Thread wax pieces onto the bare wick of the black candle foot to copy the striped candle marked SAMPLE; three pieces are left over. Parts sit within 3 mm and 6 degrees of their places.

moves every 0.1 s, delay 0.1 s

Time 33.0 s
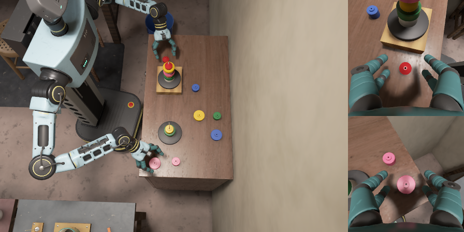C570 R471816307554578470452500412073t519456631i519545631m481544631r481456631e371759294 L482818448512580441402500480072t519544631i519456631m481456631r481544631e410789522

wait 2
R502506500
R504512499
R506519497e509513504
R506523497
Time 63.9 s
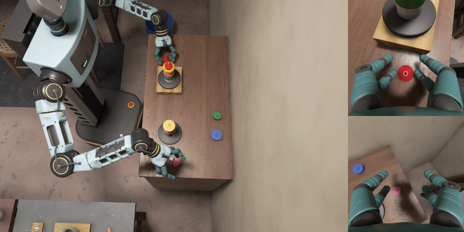C570 R495788296556577470453500412072t519456631i519544631m481544631r481456631e390763298 L483827445512580441402500480052t519535631i519466631m481474631r481526631e410792520

Lm500509500r500491500
Lm500509499r500490499
Lm500510498
Lm500510498
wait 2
L499495501
L499487501
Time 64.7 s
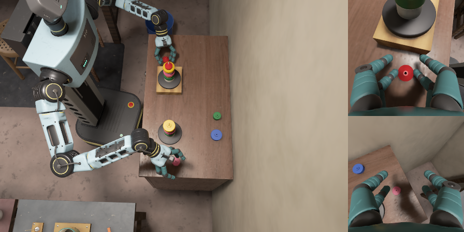C570 R495788296556577470453500412072t519456631i519544631m481544631r481456631e390763298 L483827446512580441402500480052t519535631i519466631m481476633r481524633e410792520

L498473500
L497460499
L495447496
L492439493
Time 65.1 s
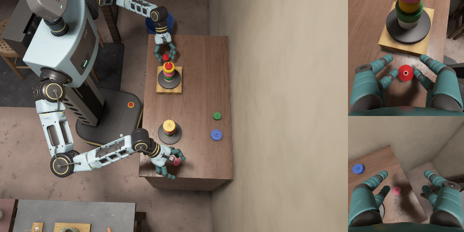C570 R495788296556577470453500412072t519456631i519544631m481544631r481456631e390763298 L483818445513580441402500480052t519535631i519466631m481476633r481524633e411791521

L489433488499498500500
L486432484499497500500
L484432481499495500500
L483433478499495500500e553494481
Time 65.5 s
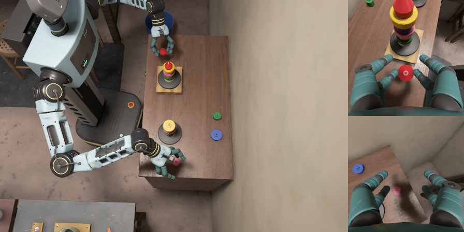C570 R495788296556577470453500412072t519456631i519544631m481544631r481456631e390763298 L480798440514580441403501477052t519535631i519466631m481476633r481524633e418788521

L483435472499495500500e562492473
L484439465499495500500e569488463
L488447455499495500500e573479458
L493457447499495500500e572473452
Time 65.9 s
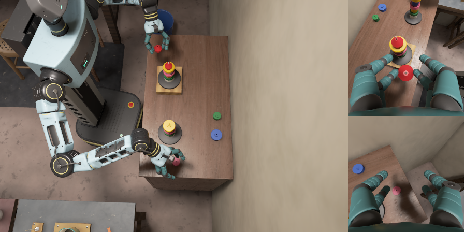C570 R495788296556577470453500412072t519456631i519544631m481544631r481456631e390763298 L475778431518580442404500472052t519535631i519466631m481476633r481524633e433786516

L498469439499495500500e565474443
L503481434499494500500
L507492430499494500500
L510501429499494499500
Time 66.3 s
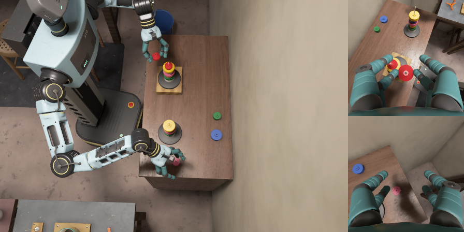C570 R495788296556577470453500412072t519456631i519544631m481544631r481456631e390763298 L475768412521580443406500466052t519535631i519466631m481476633r481524633e452779502

L512508429499495499500
L514513430499495499500
L515517430499495499500
L516519430499495499500
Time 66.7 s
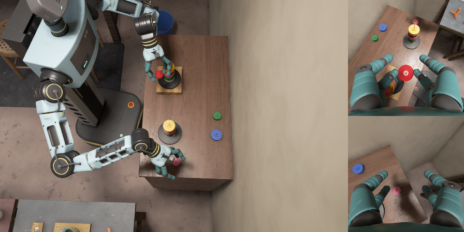C570 R495788296556577470453500412072t519456631i519544631m481544631r481456631e390763298 L479770390524580445408500460053t519535631i519466631m481476633r481524633e460776483

L516520431499496499500
L516520432499496499500
L515519435499496499500
L514517441499496499500
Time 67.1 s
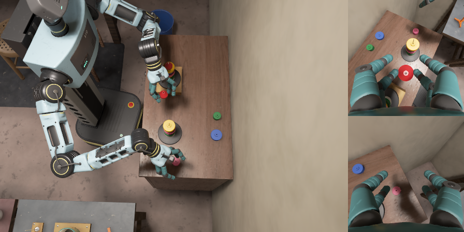C570 R495788296556577470453500412072t519456631i519544631m481544631r481456631e390763298 L485776368526580446410500456053t519535631i519466631m481476633r481524633e461774466

L511514452
L508512463499497498500
L505509476
L503506485
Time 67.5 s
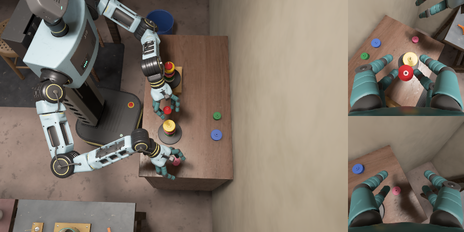C570 R495788296556577470453500412072t519456631i519544631m481544631r481456631e390763298 L488780353528580447412500453053t519535631i519466631m481476633r481524633e460770453

hold
L500502497499500500500
hold
L499501501499500500500
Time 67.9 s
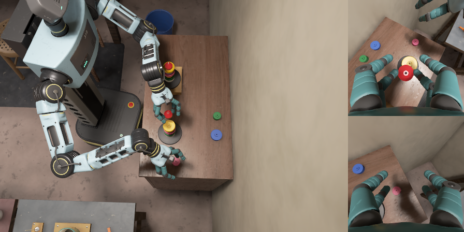C570 R495788296556577470453500412072t519456631i519544631m481544631r481456631e390763298 L489781350529580447412500452053t519535631i519466631m481476633r481524633e459770450

hold
hold
L499501496
L500502490
L501504483
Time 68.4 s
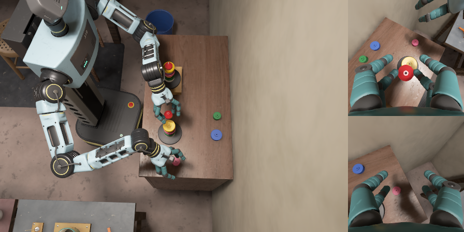C570 R495788296556577470453500412072t519456631i519544631m481544631r481456631e390763298 L489781349529579447412500452053t519535631i519466631m481476633r481524633e458770449

L501506481
L500511485e494489480
L500515492
L499518497
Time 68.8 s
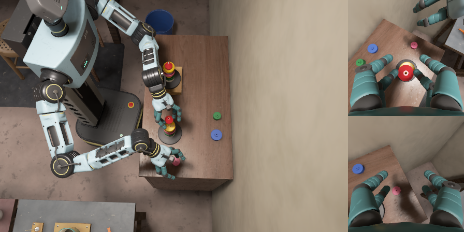C570 R495788296556577470453500412072t519456631i519544631m481544631r481456631e390763298 L490783343529580447412500452053t519535631i519466631m481476633r481524633e457768445

L499520501
L499522502
L498523502
L498521502
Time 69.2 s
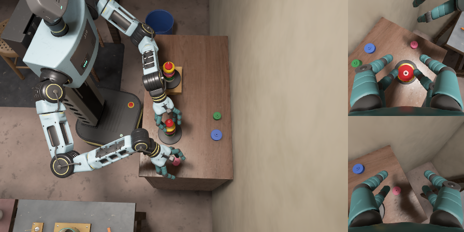C570 R495788296556577470453500412072t519456631i519544631m481544631r481456631e390763298 L490789342529579447412500452053t519535631i519466631m481476633r481524633e456769445

L498518502
L499512502
hold
hold
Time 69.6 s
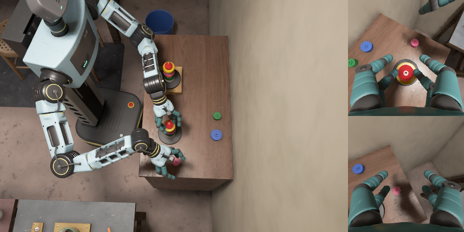C570 R495788296556577470453500412072t519456631i519544631m481544631r481456631e390763298 L490795342529579447412500452053t519535631i519466631m481476633r481524633e455772446

L498501503
hold
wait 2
L497496505m500507499r500493499
L494491509m500502500r500498500
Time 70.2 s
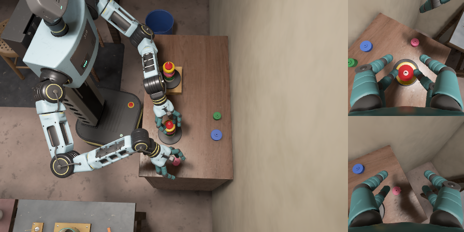C570 R495788296556577470453500412072t519456631i519544631m481544631r481456631e390763298 L490795342529579447412500452053t519535631i519466631m481476633r481524633e455772446

L491484516t500501500i500499500m500499500r500501500
L487477522t500504500i500496500m500497500r500503500
L484472527t500506500i500494500m500495499r500506499
L482469531t500510500i500490500m500481498r500520498
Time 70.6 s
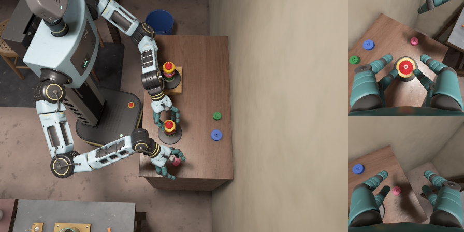C570 R495788296556577470453500412072t519456631i519544631m481544631r481456631e390763298 L487789347530579446412500452059t519538631i519463631m481473633r481527633e457773450

L480465535t500505500i500494500m500484498r500517498e509494513
L478463539t500501500i500497500r500511498
L478463539
L479467537m500499500
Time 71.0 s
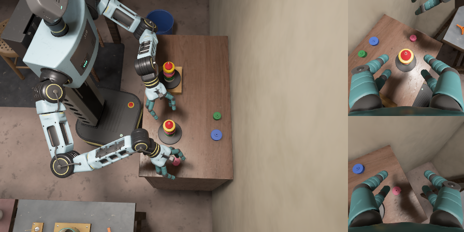C570 R495788296556577470453500412072t519456631i519544631m481544631r481456631e390763298 L482779357530579446412500452069t519543631i519458631m481458631r481542631e459773455

L483474530
L487481522
L492489514
hold
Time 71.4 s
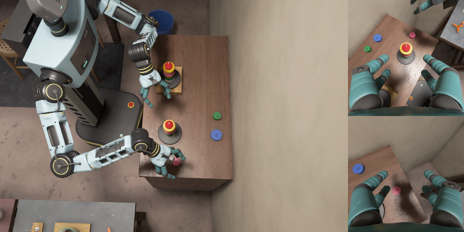C570 R495788296556577470453500412072t519456631i519544631m481544631r481456631e390763298 L477771365530579446412500452068t519542631i519458631m481458631r481543631e461773459

hold
L498499503
hold
hold
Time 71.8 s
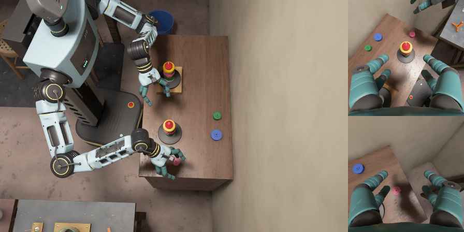C570 R495788296556577470453500412072t519456631i519544631m481544631r481456631e390763298 L477770366530579447412500452068t519542631i519458631m481458631r481543631e461772460

hold
hold
hold
hold
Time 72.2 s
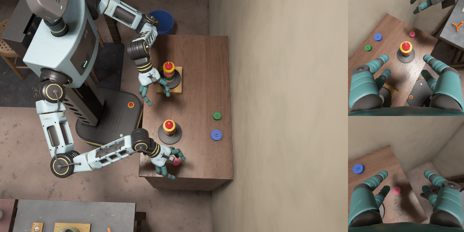C570 R495788296556577470453500412072t519456631i519544631m481544631r481456631e390763298 L477770366530579447412500452068t519542631i519458631m481458631r481543631e461772460

hold
hold
hold
hold
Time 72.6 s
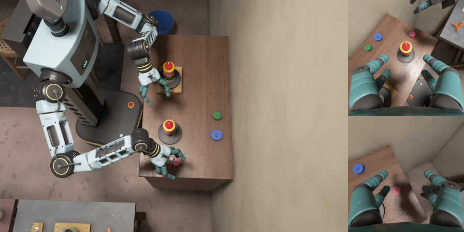C570 R495788296556577470453500412072t519456631i519544631m481544631r481456631e390763298 L477770366530579447412500452068t519542631i519458631m481458631r481543631e461772460

done
